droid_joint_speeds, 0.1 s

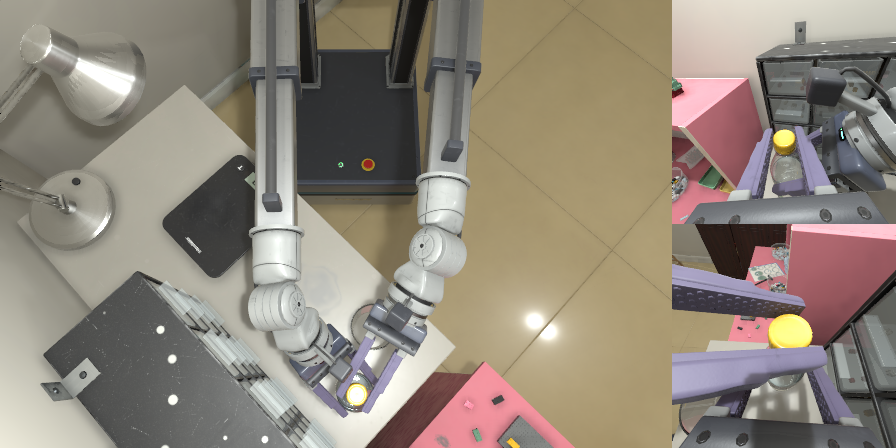R joints -2 168 208 31 -59 130, 945 -31 130, 50 47 -73, 68 -73 0, 58. L joints -8 160 147 44 -31 132, 943 -34 217, 80 -47 -37, -50 -87 0, 30. Torso joints 766. Camera 903 -61 974, -28 0 -96, 0 100 0

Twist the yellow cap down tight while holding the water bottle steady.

[0.00, 0.000, 0.000, 0.00, 0.00, 0.00, 0.41, 0.25, 0.065, 0.066, 0.81, -1.08, -1.08, 0.77, 0.000]
